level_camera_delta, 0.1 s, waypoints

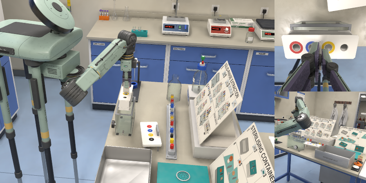R -32 766 1432, 0 100 0, -9 0 -100, 3. Base. Camera 1026, 1 49 87, 100 -3 0

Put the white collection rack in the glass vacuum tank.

R499532500500501500497 B500499500
